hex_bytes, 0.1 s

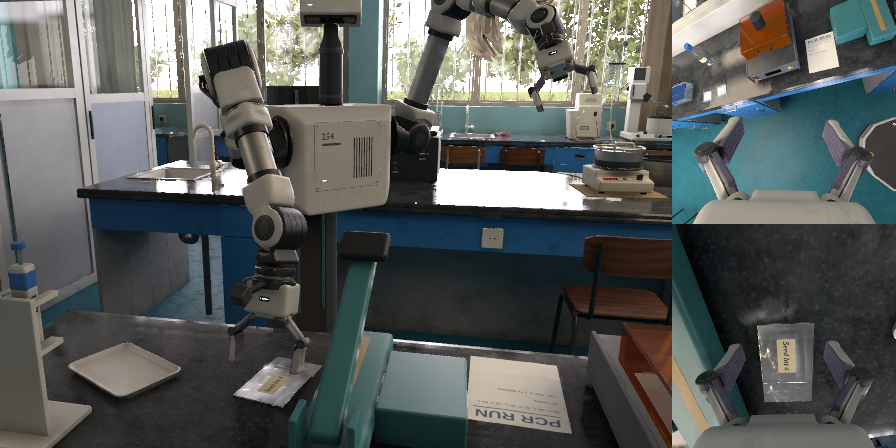R -110 434 822, -10 97 -24, -92 0 38, 96. L 477 34 1213, 4 73 -68, -87 36 34, 96. Camera 484, 0 24 97, 100 0 0

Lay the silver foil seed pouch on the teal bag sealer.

7F9808841800800800000800800800800800800000
